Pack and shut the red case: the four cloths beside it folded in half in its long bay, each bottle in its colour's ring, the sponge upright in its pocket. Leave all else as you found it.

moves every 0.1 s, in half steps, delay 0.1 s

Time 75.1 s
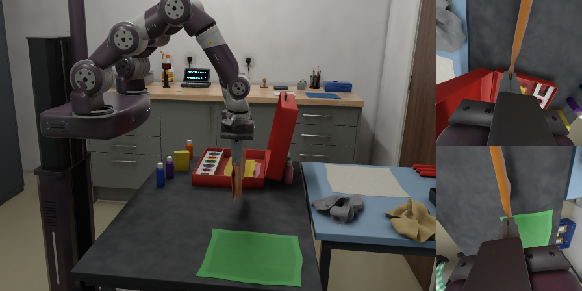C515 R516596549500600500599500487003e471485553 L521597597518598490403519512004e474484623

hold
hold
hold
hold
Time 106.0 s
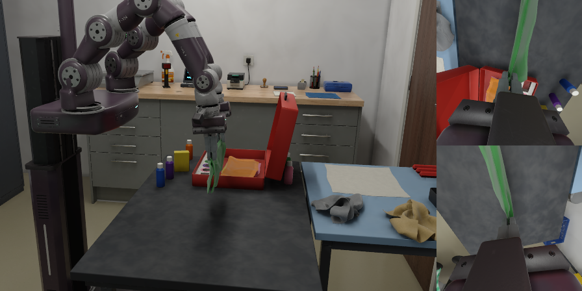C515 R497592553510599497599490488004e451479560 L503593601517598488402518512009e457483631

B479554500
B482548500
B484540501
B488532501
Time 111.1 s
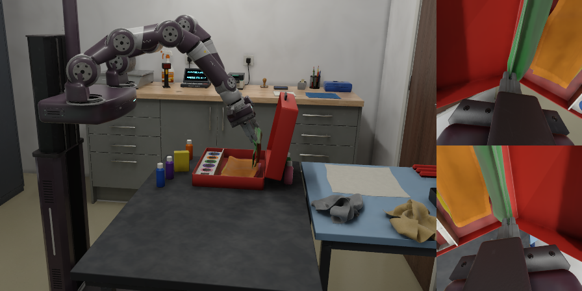C515 R537599631549587494586451489004e457503623 L542600678561579490422561509004e467497691

hold
hold
hold
hold
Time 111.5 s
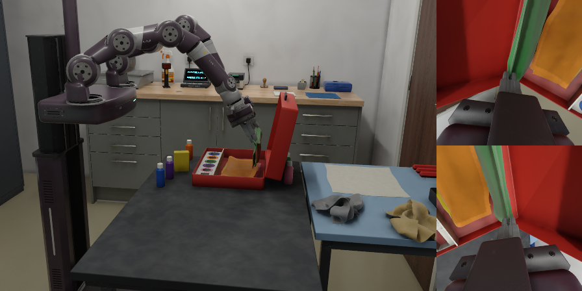C515 R537599631549587494586451489004e457503623 L542600678561579490422561509004e467497691

hold
hold
hold
hold
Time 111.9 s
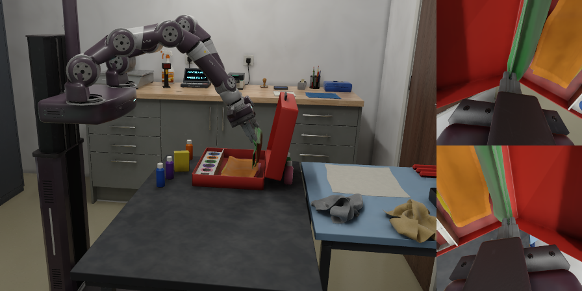C515 R537599631549587494586451489004e457503623 L542600678561579490422561509004e467497691

hold
hold
hold
hold
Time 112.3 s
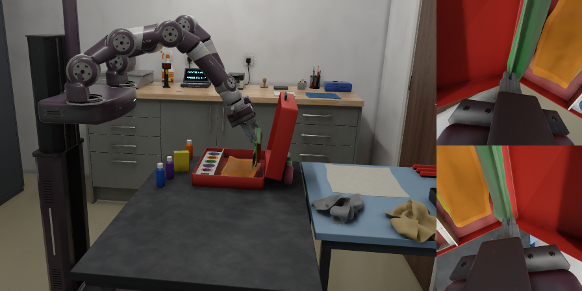C515 R537599631549587494586451489004e457503623 L542600678561579490422561509004e467497691

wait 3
R499500496 L500500500
R499504496 L500504500
R501512496 L502510501
R504518495 L503516499
R504524495 L503522499501500503500
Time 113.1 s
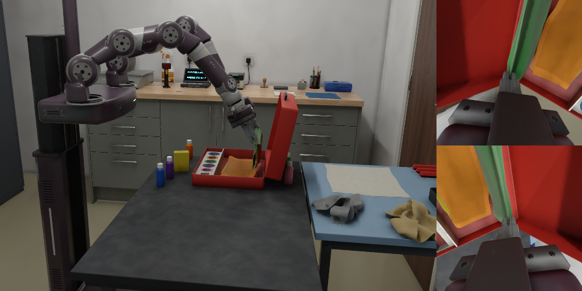C515 R537601631549587494586451489004e458505623 L543601678561579490422561509004e468499691

R504528495 L503528499501500504500
R500534494 L500532500501498504500
R498536495 L500534500501498503500
R491534495 L493534502501500503500
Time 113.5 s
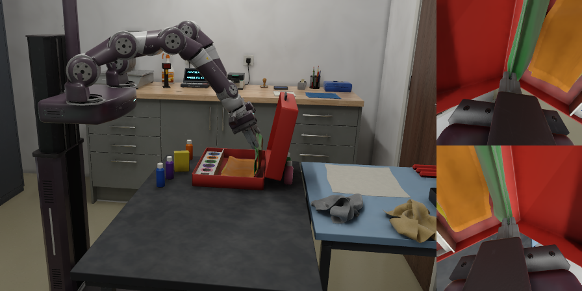C515 R538607631549587494586451489004e459511623 L544608678558581490420559509004e471504690

R484532497 L485532501
R473530499499500502500 L472530503501498503500
R461528502501502504500 L463528504501498504500
R460526501500502506500 L460526505502500507500
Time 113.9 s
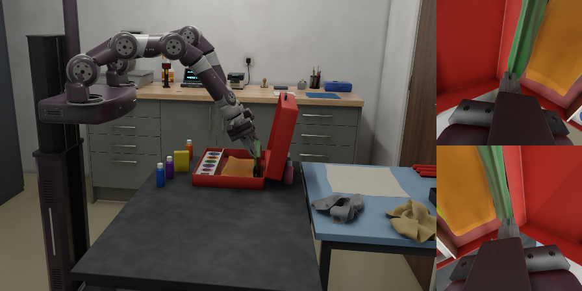C515 R535614631548587494587451489004e459514624 L540615679557582491419558510004e471507690

R461526502 L462526506502500507500
R462528500500500506500 L463528504501500509500
R462528500 L465528505501500509500
R462526500501500504500 L463526504502500507500
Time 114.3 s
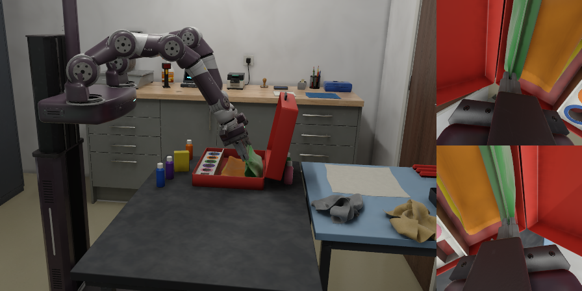C515 R529619632545589495588454489004e458515625 L534620680553584491416554510004e472509690

R460524501499500504500 L461522503502498507500
R458522500499500504500 L460520505
R458522500499502504500 L460520505500500506500
R460522501501502504500 L460522505500500506500
